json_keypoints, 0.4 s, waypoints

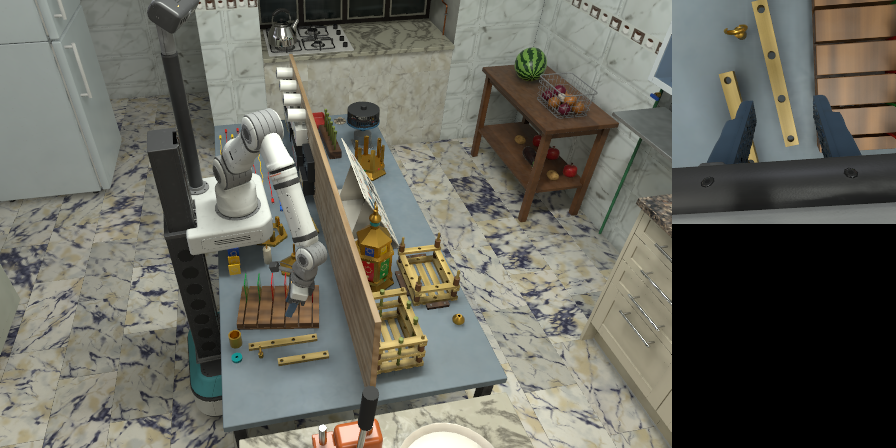R 153 -480 166, -31 8 -95, 22 98 1, 46. Base. Camera 11 -1532 1369, 20 74 -64, 97 -26 0
{"arm": {"points": [190.7, -489.2, 279.2, 146.0, -511.9, 165.3, 160.4, -447.3, 165.9]}, "base": [0.0, 0.0, 0.000]}

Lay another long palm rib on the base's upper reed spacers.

{"arm": {"points": [161.3, -486.4, 163.7, 121.9, -515.6, 49.3, 127.2, -449.6, 49.8]}, "base": [0.1, -0.1, 0.000]}
